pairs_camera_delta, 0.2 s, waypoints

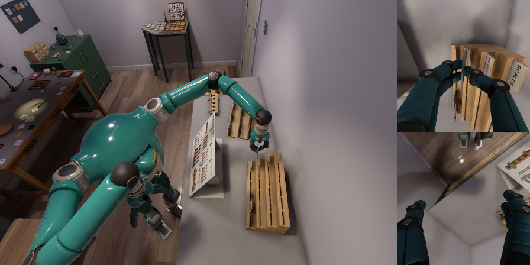R -174 265 685, 9 65 75, 61 -63 47, 126, tips 0 -75 146, 12 74 147, -12 74 147. L 319 89 1033, 13 66 74, 97 7 -23, 0, tips 0 6 144, 12 -7 147, -12 -7 146. Base. Camera 1041, -8 -65 -76

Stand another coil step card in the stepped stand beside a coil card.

R: position x=+0 y=+0 z=+0 | L: position x=-13 y=+47 z=-22 rotation rx=+0.2 ry=-1.8 rz=+1.0 thumb thumb_x=+0 thumb_y=-26 thumb_z=-17 index index_x=+0 index_y=+23 index_z=-13 middle middle_x=+0 middle_y=+22 middle_z=-12 | base forward=+0 left=+0 turn_left=+0.0
